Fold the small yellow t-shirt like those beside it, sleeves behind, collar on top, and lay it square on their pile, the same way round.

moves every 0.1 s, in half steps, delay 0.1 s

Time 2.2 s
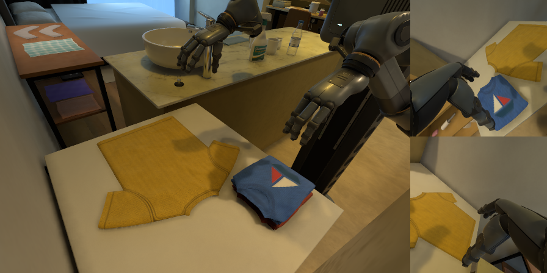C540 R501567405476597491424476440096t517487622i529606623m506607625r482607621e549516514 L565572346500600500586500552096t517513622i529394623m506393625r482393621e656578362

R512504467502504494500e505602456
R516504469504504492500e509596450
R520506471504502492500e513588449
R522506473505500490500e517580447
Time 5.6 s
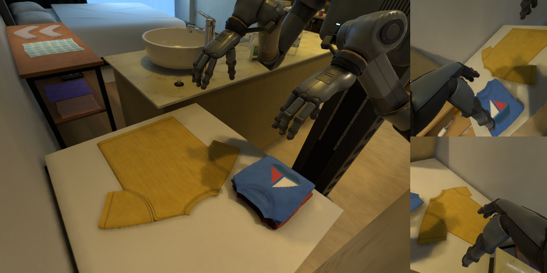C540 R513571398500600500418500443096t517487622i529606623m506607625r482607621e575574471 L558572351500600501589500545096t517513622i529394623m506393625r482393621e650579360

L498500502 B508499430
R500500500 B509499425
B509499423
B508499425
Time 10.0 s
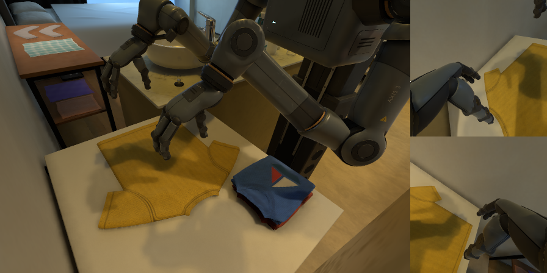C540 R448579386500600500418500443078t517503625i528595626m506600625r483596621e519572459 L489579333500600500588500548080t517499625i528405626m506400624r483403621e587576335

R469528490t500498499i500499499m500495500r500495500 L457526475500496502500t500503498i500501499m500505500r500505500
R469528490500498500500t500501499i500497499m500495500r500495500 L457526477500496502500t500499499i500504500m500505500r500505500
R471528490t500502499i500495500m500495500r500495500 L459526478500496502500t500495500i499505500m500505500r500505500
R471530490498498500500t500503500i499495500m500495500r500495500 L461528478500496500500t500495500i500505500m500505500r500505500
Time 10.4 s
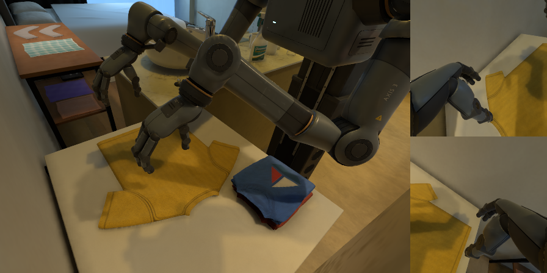C540 R442584384500600500419500442076t517502624i528593625m506594624r483592621e517572458 L481584329500600501587500550077t517501624i528408625m506406624r483408621e583575334

R473530490t500505500i499494500m500495500r500495500 L461528478500494500500t500494500i500505500m500505500r500505500e479488481
R475528490500498502500t500506500i500495500m500495500r500495500 L461528478t500495500i500505500m500505500r500505500e479488479
R477530491i499495500m500495500r500495500 L463530476498496502500t500495500i500505500m500505500r500505500e479490487
R478532493500498500500t500504500i499495500m500495500r500495500 L465532478500496502500t500495500i500505500m500505500r500504500
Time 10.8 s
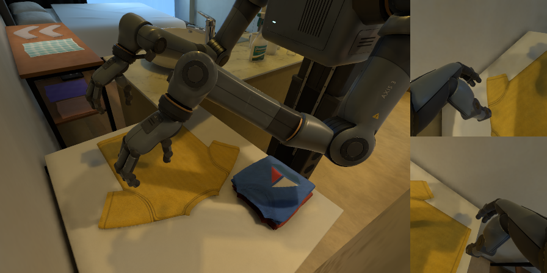C540 R435591381500600500420500441063t517507624i527585625m506587624r484585621e514570456 L472591324500600501585499553063t517493624i527415625m506413624r484415621e577572331

R478532493t500505500i500495500m500495500r500495500 L465532480500494502500t500495500i500505500m500505500r500505500
R478534493500498500500i500496500m500495500 L465532482500494500500t500495500m500505500
R480536493t500504500i500495500m500495500r500496500 L467534482500496500500t500496500i500504500m500505500r500504500e477488487
R480536493500498502500t500504500m500495500 L469538480500496502500t499496500m500504500e479488485
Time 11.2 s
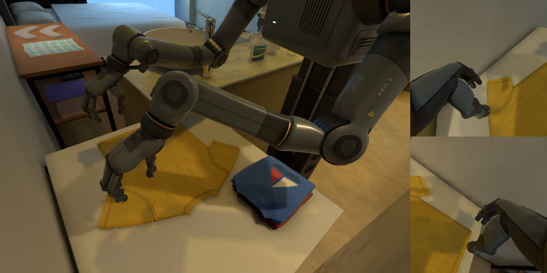C540 R431598380500600500420500440053t517512624i527580625m506582625r484580621e513570455 L465597320500600500583500556052t517488624i527420625m506419625r484420621e573571331

R481536491t499504500i500496500m500495500r500496500 L469538478500494502500t500496500i500503500m500501500r500504500
R482538493500498500500t499504500m500496500 L469540482500494500500t500487498i499507499m500503499
R484540495500498500500t500503500i500498500m500499500r500497500 L471540484500494500500t500497500i500504500m500504500r500503500e474486492
R484536495t501511498i499493499m500497499 L473536486t500499500i500501500m500501500r500502500e479486491
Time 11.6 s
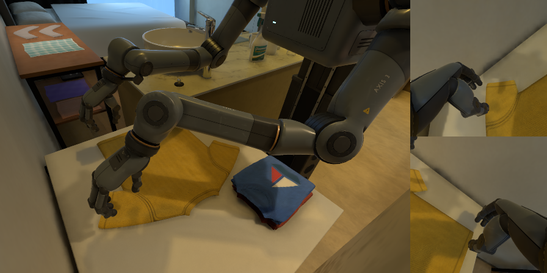C540 R427606378500600500421500439043t517516624i526576625m506576625r485576621e511569453 L458605316501600501581499559042t517482623i526425624m506422624r485424621e568568329

R488532493t500503500i500497500m500497500r500498500 L479534485500496502500t500495500i500504500m500503500r500502500e482488497
R492526496500498500500t500503500i500498500m500498500 L483528489500496502500t500501500i500499500m500499500e484490499
R494522498t500506500i500497500m500497500r500498500 L487522491t500496500i500502500m500502500r500502500e486490495
R494516500t500499500i500500501m500500501r500499500 L490516493500498500500t500502500i500499500e490492495
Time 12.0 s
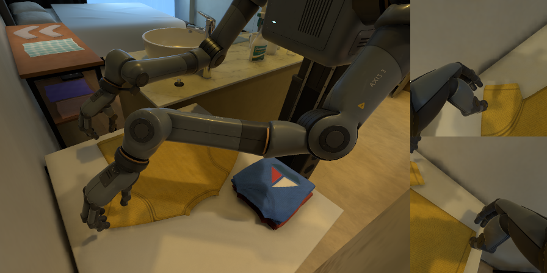C540 R424613377500600501422500438034t517522623i526572624m506573624r485573621e510568451 L453613313500600500579500562034t517477623i526428624m506425624r485427621e563565328

R496512498t500498500i500501500m500499500 L492512496t500499500i500501500m500501500
Lt500494500i500504500m500501500
L500502500t501491498i500506499m500502499
Lt500502500i500499500m500502500
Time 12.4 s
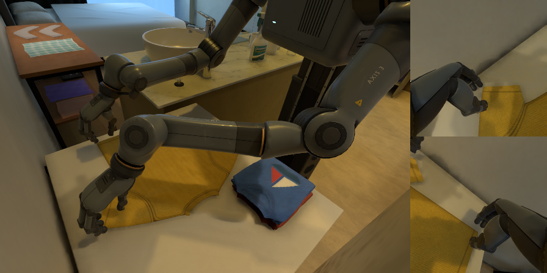C540 R423616377500600500422500437033t517522623i526571625m506572624r485572621e510568450 L451616312500600500578499562032t517476623i526429624m506426624r485428621e561564327

hold
Lt499507502m500500501r500499500
R500504502 L500502502t500504501
R500506502 L500506504498498500500i500498500m500499500
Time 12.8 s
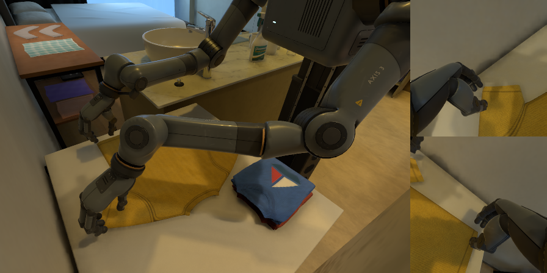C540 R423616377500600500422500438034t517522623i526572624m506572624r485572621e510568450 L451616312500600500578500562033t517477623i526428624m506428624r485428621e561564327

R500510502 L498510506
R500512500500498498500 L496510506t500502500m500498500r500499500e496496494
R500514500 L496510508e496496494
R500512500502500498500 L498512506i500499500r500498500e498498500
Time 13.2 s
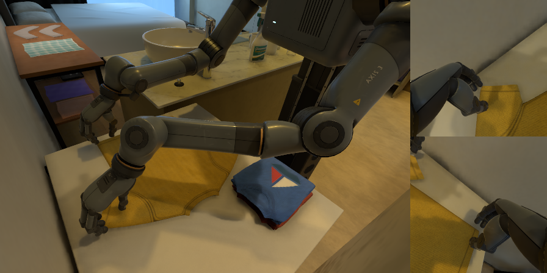C540 R424618377501600500422501437034t517522623i526572624m506572624r485572621e510568450 L451618313500600500578500563036t517479624i526427624m506427624r485427621e560564328

R500514502 L498512508m500499500e498498500
R500512502 L498510508t500501500i500499500e496496496
R500510502500500498500 L498508506
R500508502 L498508504
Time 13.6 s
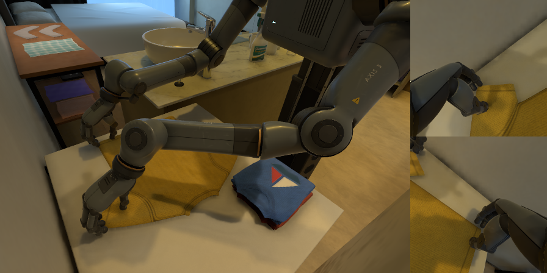C540 R423621377502600501422502437034t517522623i526572624m506572624r485572621e509568449 L450620314500600499578500563039t517481624i526426624m506425625r485425621e560563327

hold
hold
R502500500
hold
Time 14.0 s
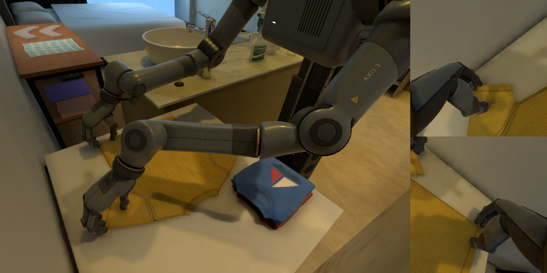C540 R423622378503600501422503437034t517522623i526572624m506572624r485572621e509568449 L450621315500600500578500563039t517481624i526425624m506425625r485425621e559563327

hold
hold
R500502500 L500502500
R500504500 L502504500
R500504500 L500506500
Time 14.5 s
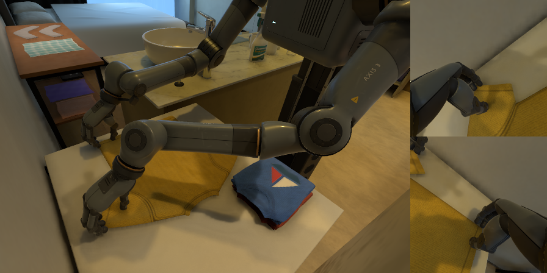C540 R423622378503600501422503437034t517522623i526572624m506572624r485572621e509568449 L450621315500600500578500563039t517481624i526425624m506425625r485425621e559563327

R500506500 L500506500
R500506500 L500506500
R500506500 L502508500
R500506500 L502508500
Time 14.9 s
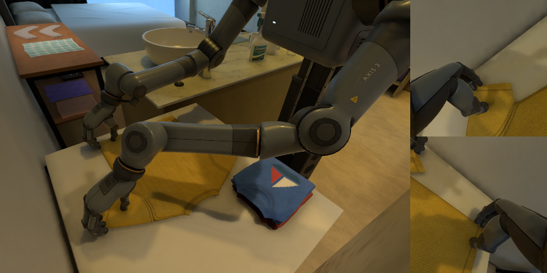C540 R423623378503600501422503437034t517522623i526572624m506572624r485572621e509568449 L450622315500600500578500563040t517481624i526425624m506425624r485425621e559563328

R500508500
R500510500 L500510500
Rt500500501m500501501 Lt500501500m500499500
Li500499500
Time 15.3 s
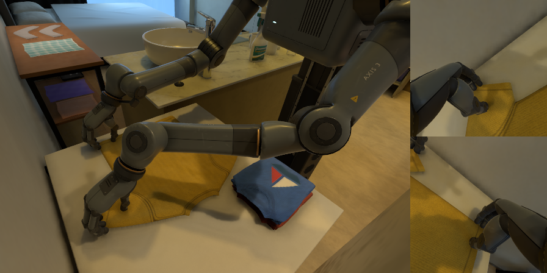C540 R423623378502600501422502437034t517521623i526572624m506571624r485572621e509568448 L450622315500600500578500563039t517481624i526425624m506425624r485425621e559563328

hold
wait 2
Rt500503499m500500501r500496500 L500508500t500499500r500504500
R502510502t500507499i500498500m500499500r501494500 L502508500t501493499i500503500m500502500r500505500
R504508504t501513497i500495499m500497499 L504508502t502485497i499508499m500504499
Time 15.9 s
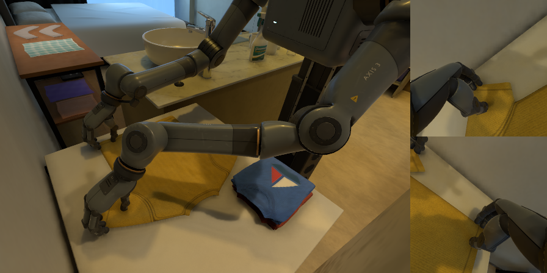C540 R423623378502600501422503437032t517522624i526572624m506571625r485570621e509568448 L450622315500600500578500563039t516480623i526425624m506425624r485427621e559563328

R504508504t502518495i499491498m500495498 L504508502t503475494i499514498m500507499
R504508504t502523493i499487497m500493498r500498500 L504508502t502475492i499514496m500508498r500502500
Rt502516495m500494499 L504508500t501482494i499511497m500508499r500504500
R504506504t501512496i499492498m500494500r500497500 L506506502t501491497i499508498m500507499r501506500
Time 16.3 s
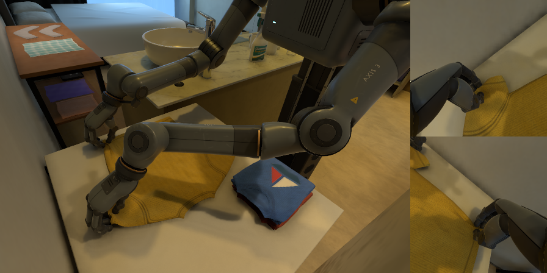C540 R424624378502600501422503437001t518545618i525561622m506564622r486566621e510568449 L451623316500600499578500563002t518455617i525439622m506434622r485431621e560564328

R504506504t501507498i499493498r500496500 L506506502t500497500i500505500
R504506504m500496500r500496500 L506506502t501495499i499507499m500504500r500505500
R504508504t500505499r500496500 L504508502r500504500
R504508504t501507498i499491498m500496500r500497500 L504508502t501494498i499508498m500503500r500504500
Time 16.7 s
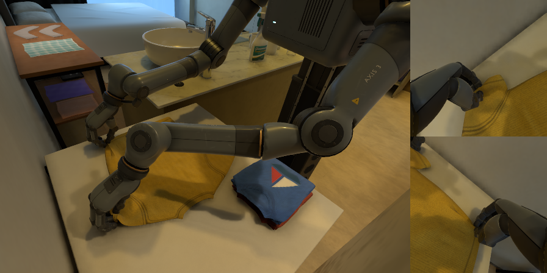C540 R425624379502600501422502437000t518546618i525561623m506561623r486562621e511569450 L451623316500600499578501563000t518455618i525439623m506439622r486437621e561564328

R504508504t501506498 L506508502m500503500r500503500
R504510506t501511496i499489497m500495499r500498500 L506510502t501490496i499511497m500504500
R506510506m500495498r500498500 L506510502t501489496m500504499r500502500
R506510506502500498500t502514494i499487496m500494498r500498500 L508510502t502487495i499512496m500505499r500502500
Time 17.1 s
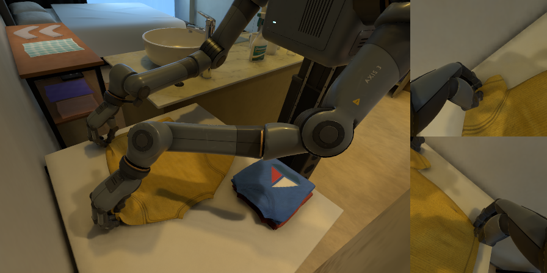C540 R425624379502600501422502437000t518546619i525560624m506560623r486559621e511569450 L452623317499600499578501563000t518455619i525440623m506441622r486441621e561564328

R504510506m500493498r500498500 L508510502i499513496r500502500
R504512506t502514493i499486495r500498500 L506510502t502487494i499514495m500506499r500502500
R506512506t502515493i499486495m500493498 L506512502t502486494r500502500
R504510506 L506512502i499515495m500506498
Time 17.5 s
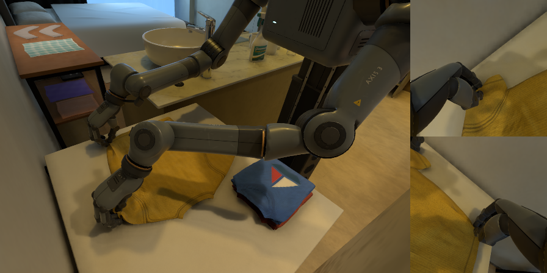C540 R426624379502600501422502437000t518546620i525560624m506559624r487556621e512569451 L453623317499600499578501563000t518454619i525440624m506441623r487443621e562565328

Rt502516493i499485495r500499500
Rm500492497 L504510500t502485493m500506498r500501500
Rt502517492i499485494r500499500 Lm500507498
Ri499484494r500498500 Li499516494r500501500
Rm500492497 Lt502484493r500501500
hold
Lr500501500
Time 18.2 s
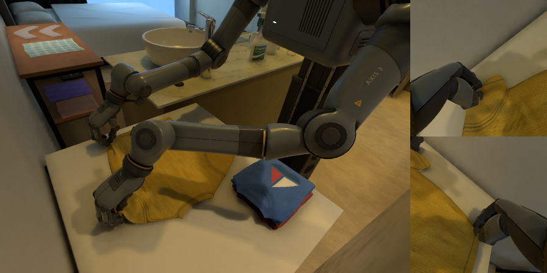C540 R426624380502600501422502437000t518545620i525559625m506559624r487554621e512569451 L453623318499600499578501563000t518454620i525440625m506442624r487445621e563565328

Lm500507497
Rm500492497 Lt502483492r500501500
hold
R502510504 L502508500
R502508504 L502502500
R502504504500502500500 L502494500500500500500i499517494m500508497
R502502504500502502500 L502482500
R502498504498500502500 L504472502498500502500
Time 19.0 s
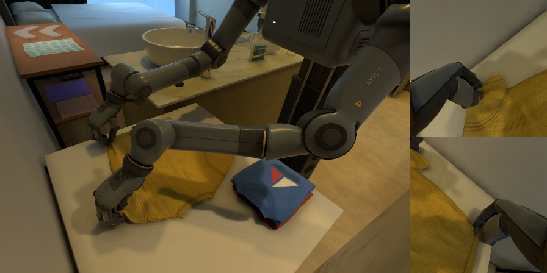C540 R426623380501600501422502437000t518545620i525559625m506558624r487553621e512570452 L454622318499600499578501563000t518454620i525440625m506442624r487446621e563566328

R504492504498500502500t502518491m500491496 L508466506r500501500
R504490504498500502500 L511466509498500502500m500508497
R502490502498500504500 L511466511498500504500
R502490502m500493497r500499500 L515470511i499517493
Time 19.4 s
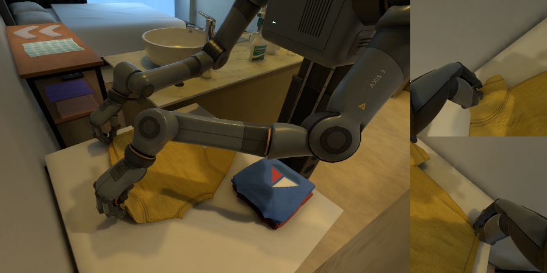C540 R427622381500600500422499437000t518548619i524555623m506556624r487553621e514571453 L455615319498600498578503563000t517454620i525441625m506442624r487447621e567567327

R504490504498500502500 L517470513498500502500t503482491
R506490504498500502500i499488495 L519472515498500502500
R506490504498500504500 L521474519498500502500
R506490504498500504500 L523476519498500502500
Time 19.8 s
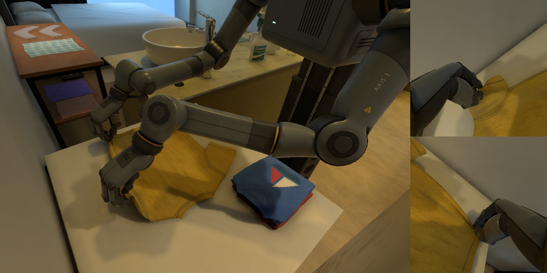C540 R428620381498600498422497437000t518548619i524555624m506556624r487553621e515571455 L459609322496600497578505563000t518454620i525441625m506443624r487447621e570568327

R506492504498500502500 L525480522498500502500
R508494504498500502500 L527484522498500502500
R508494506498500504500 L527486522498500502500e522506499
R508496506498500504500 L529488524498500502500e524506499
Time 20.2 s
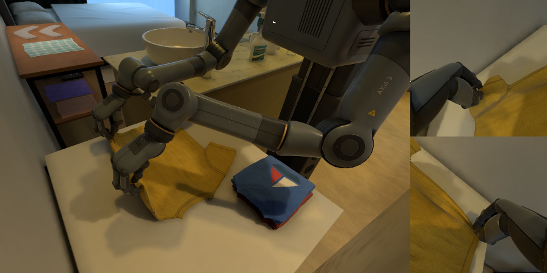C540 R429618382495600497422494437000t518548619i524555624m506556624r487553621e518572457 L464604327494600495577508563000t518454620i525441625m506443624r487447621e576571327

R506496506498500502500 L531492524498500502500e524508503
R506496506498500502500 L529494524
R506498506498500502500 L525498522498500502500
R506500504498500502500 L521500517
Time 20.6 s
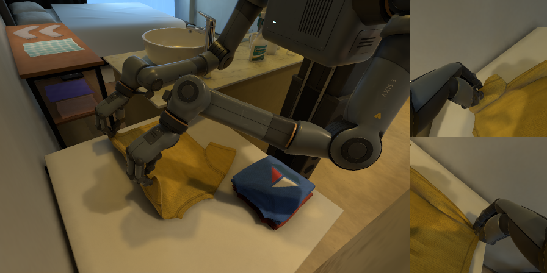C540 R430617383493600495422492438000t518548619i524555624m506556624r487552621e520573459 L471602331492599494577510563000t518454620i525441625m506443624r487447621e581572328

R504500502 L515502513
L509502509
hold
hold
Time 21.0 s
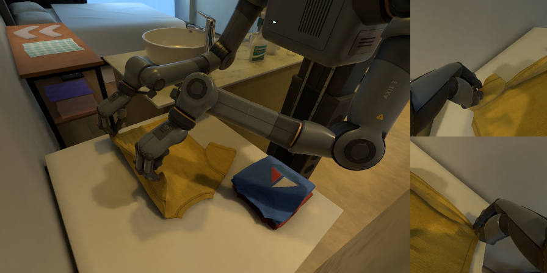C540 R431617384493600494422491438000t518548619i524555624m506556624r487552621e521573460 L474602334492599493577511563000t518454620i525441625m506443624r487447621e583573329

hold
hold
hold
R504492506496500504500 L506492502498500504500
R507486510494500508500 L514488507496502506500
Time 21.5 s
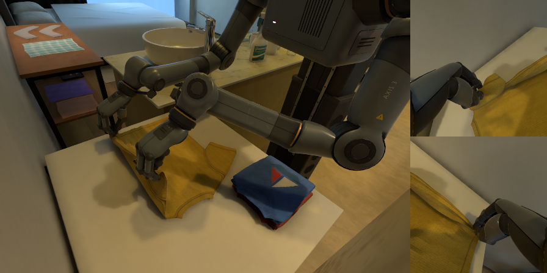C540 R431617384492600494422490438000t518548619i524555624m506556624r487553621e521573460 L474602334491599493577511563000t518454620i525441625m506443624r487447621e583573329

R507490510496500508500 L519492513496502506500
R506496506 L523502517
R506502506498500502500 L523510517498500502500
R506502504498500502500 L523512517498500502500
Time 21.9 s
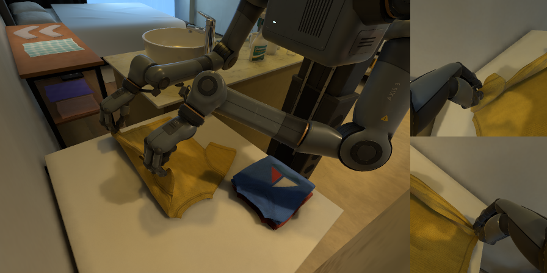C540 R432615386488599490423485438000t518548619i524555624m506556624r487552621e525574463 L478601337487599490577516562000t518454620i525441625m506443624r487447621e589574330

R506502504498500504500 L523514519498500502500
R508504506 L523516519498500502500
R506504506498500502500 L521518517498500502500e520502499
R504504504498500502500 L519520515498500504500
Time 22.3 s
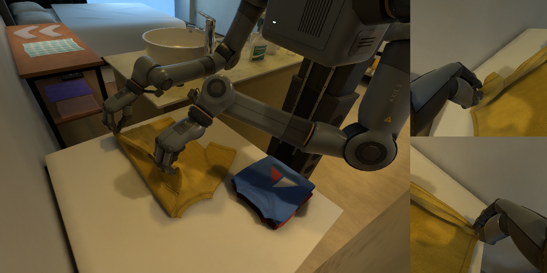C540 R434616387486598489423482438000t518548619i524555624m506556624r487552621e527574464 L482604341486598489577518562000t518454620i525441625m506443624r487447621e592575331

R504506504498500504500 L517522513
R506508504498500504500 L517524513498500502500
R504506504498500504500 L515526511498500502500
R504506502 L513528509498500502500
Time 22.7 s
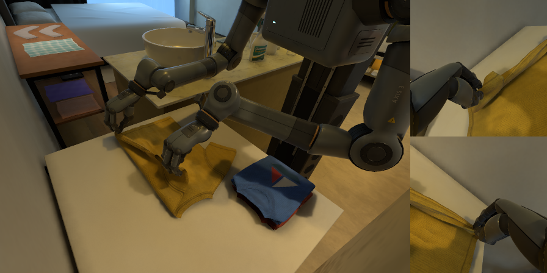C540 R434617388484598487424479439000t518548619i524555624m506556624r487552621e529575465 L486609344484598487576521561000t518454620i525441625m506443624r487447621e596575331

R504508502498500502500 L511528509498500502500
R502510502496500502500 L510530507498500502500
R500508502498500504500 L506528504498500504500
R500508502 L504526502
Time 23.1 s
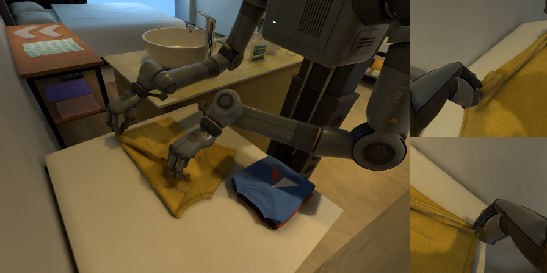C540 R435619388482597485424476439000t518548619i524555624m506556624r487552621e531575465 L488616345482597485576523561000t518454620i525441625m506443624r487447621e600576333

R502506502498500502500 L502520502
R502504500 L502514500500500502500
R500502500 L500506500
hold
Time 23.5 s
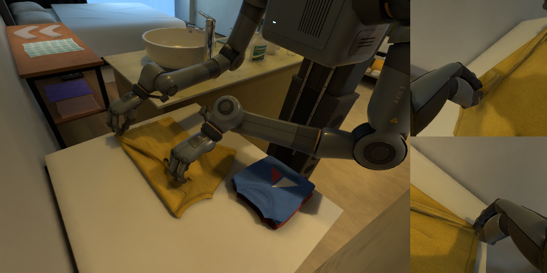C540 R435620388481597484424475439000t518548619i524555624m506556624r487552621e532576465 L488619345481597485575525561000t518454620i525441625m506443624r487447621e600576333

L500500500
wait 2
L500496500
L498490498500500498500
L496482498e492498494
L494478496500500498500
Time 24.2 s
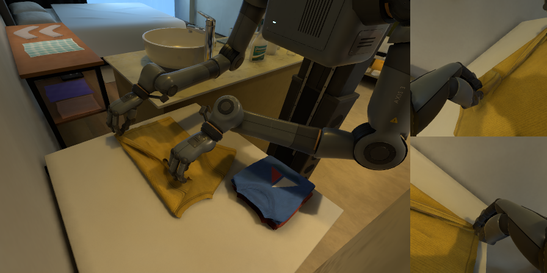C540 R435620388481597484424475439000t518548619i524555624m506556624r487552621e532576465 L488618345481597485575524561000t518454620i525441625m506443624r487447621e600576333

L494478494502500498500
L492478494502500498500
L490482493502500496500
L489486491
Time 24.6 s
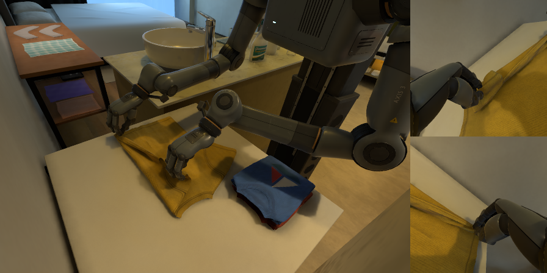C540 R435620388481597484424475439000t518548619i524555624m506556624r487552621e532576465 L487613344483598486576522561000t518454620i525441625m506443624r487447621e598575332

L487494489502500496500
L485498487502500496500
L487502489502500496500
L491504491502500498500
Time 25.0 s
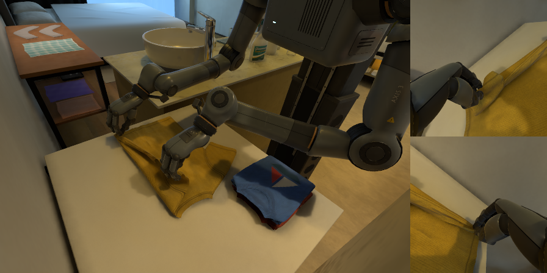C540 R435620388481597484424475439000t518548619i524555624m506556624r487552621e532576465 L484612342485598488577519561000t518454620i525441625m506443624r487447621e595575332

L494512496502500498500
L498518498
L502522500
L504522502
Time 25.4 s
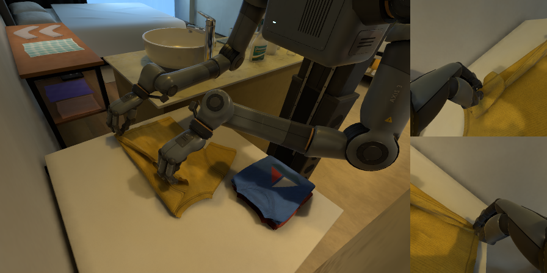C540 R435620388481597484424475439000t518548619i524555624m506556624r487552621e532576465 L483615341487599489577517562000t518454620i525441625m506443624r487447621e594575332

L504520502
L502514502
L502508500
hold
